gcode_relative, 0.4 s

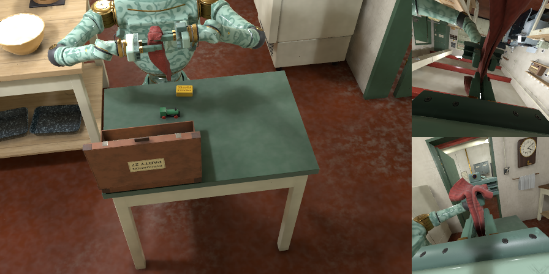R 499 -3 448, -1 100 -1, 100 1 0, 17. L 501 -8 487, 0 -100 -1, 100 0 0, 4. Base. Camera 1883 31 1542, -64 6 -77, 12 99 -2

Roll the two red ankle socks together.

T1 G91 G1 X1.1 Y1.7 Z0.2 A0.1 B0.2 C0.0 S12.9
T2 G91 G1 X0.0 Y0.0 Z0.0 A0.0 B0.0 C0.0 S0.0
